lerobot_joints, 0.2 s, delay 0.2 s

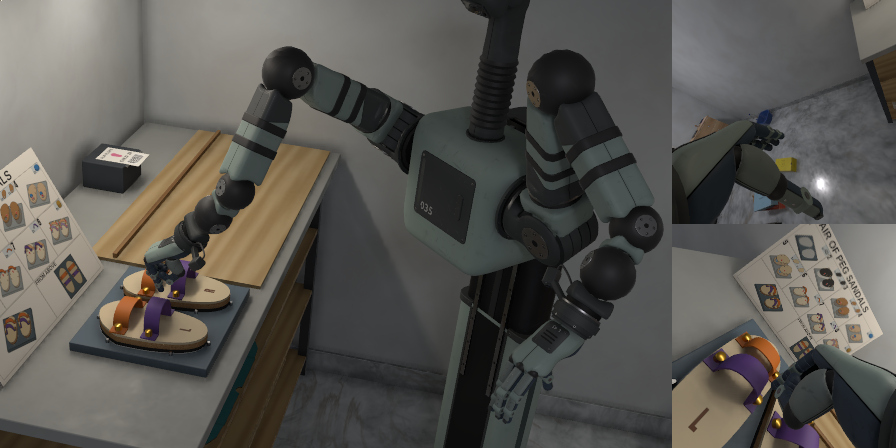R joints 125 2 6 103 35 4 39, 531 -299 114, -5 -6 -100, 70 -71 1, 0, tips 17 37 68, 14 41 105, 5 36 62, -8 34 56. L joints 159 1 -75 134 -57 -13 -44, 326 415 298, -1 -1 -100, -100 -1 1, 81, tips 13 10 103, 18 -89 104, 3 -90 105, -11 -90 102. Torso joints 764. Base. Camera 1120 1015 1051, -53 -70 -48, -83 56 9
{"right_j1.pos": 125.2, "right_j2.pos": 2.0, "right_j3.pos": 6.4, "right_j4.pos": 103.2, "right_j5.pos": 35.1, "right_j6.pos": 3.7, "right_j7.pos": 38.8, "right_grip.pos": 0, "right_thumb_x.pos": 17.4, "right_thumb_y.pos": 37.0, "right_thumb_z.pos": 67.6, "right_index_x.pos": 14.5, "right_index_y.pos": 41.1, "right_index_z.pos": 104.9, "right_middle_x.pos": 5.4, "right_middle_y.pos": 36.5, "right_middle_z.pos": 62.4, "right_ring_x.pos": -8.2, "right_ring_y.pos": 33.8, "right_ring_z.pos": 55.6, "left_j1.pos": 159.0, "left_j2.pos": 1.3, "left_j3.pos": -75.1, "left_j4.pos": 134.0, "left_j5.pos": -56.8, "left_j6.pos": -13.1, "left_j7.pos": -44.0, "left_grip.pos": 100, "left_thumb_x.pos": 12.6, "left_thumb_y.pos": 10.3, "left_thumb_z.pos": 103.3, "left_index_x.pos": 17.7, "left_index_y.pos": -89.0, "left_index_z.pos": 104.3, "left_middle_x.pos": 3.4, "left_middle_y.pos": -89.5, "left_middle_z.pos": 105.3, "left_ring_x.pos": -10.5, "left_ring_y.pos": -90.1, "left_ring_z.pos": 102.1, "t1.pos": 764.1, "forward.pos": 0.0, "left.pos": 0.0, "turn_left.pos": 0.0}

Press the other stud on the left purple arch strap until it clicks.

{"right_j1.pos": 112.7, "right_j2.pos": -12.2, "right_j3.pos": 5.2, "right_j4.pos": 76.6, "right_j5.pos": 44.2, "right_j6.pos": -21.1, "right_j7.pos": 30.9, "right_grip.pos": 0, "right_thumb_x.pos": 18.1, "right_thumb_y.pos": 37.8, "right_thumb_z.pos": 68.3, "right_index_x.pos": 14.5, "right_index_y.pos": 40.9, "right_index_z.pos": 104.5, "right_middle_x.pos": 5.7, "right_middle_y.pos": 36.7, "right_middle_z.pos": 63.2, "right_ring_x.pos": -8.3, "right_ring_y.pos": 34.0, "right_ring_z.pos": 55.6, "left_j1.pos": 158.9, "left_j2.pos": 1.3, "left_j3.pos": -75.1, "left_j4.pos": 134.1, "left_j5.pos": -56.8, "left_j6.pos": -13.0, "left_j7.pos": -44.1, "left_grip.pos": 100, "left_thumb_x.pos": 12.6, "left_thumb_y.pos": 10.3, "left_thumb_z.pos": 103.3, "left_index_x.pos": 17.7, "left_index_y.pos": -89.0, "left_index_z.pos": 104.3, "left_middle_x.pos": 3.4, "left_middle_y.pos": -89.5, "left_middle_z.pos": 105.3, "left_ring_x.pos": -10.6, "left_ring_y.pos": -90.1, "left_ring_z.pos": 102.1, "t1.pos": 764.2, "forward.pos": -0.1, "left.pos": -0.2, "turn_left.pos": 0.0}
